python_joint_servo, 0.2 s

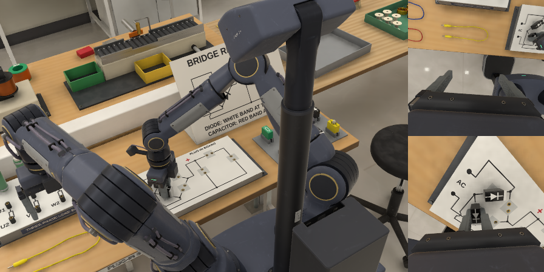R joints -27 59 22 88 -41 57 25, 407 109 43, 0 0 -100, 71 -70 0, 19. L joints 0 -13 -15 101 -23 86 -15, 287 393 290, 0 0 -100, 0 -100 0, 110. Torso joints 530. Base. Camera -460 377 1015, 68 -33 -65, -49 -87 -8
right.servo_j([-0.469, 1.025, 0.378, 1.544, -0.716, 0.997, 0.439])
right.gripper.move(0.019)
left.servo_j([0.008, -0.225, -0.259, 1.769, -0.396, 1.501, -0.253])
left.gripper.move(0.110)
torso.move(0.530)
base.move(0.000, 0.000, 0.000)

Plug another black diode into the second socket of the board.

right.servo_j([-0.466, 1.044, 0.367, 1.550, -0.726, 0.973, 0.444])
right.gripper.move(0.000)
left.servo_j([0.008, -0.223, -0.260, 1.766, -0.396, 1.502, -0.254])
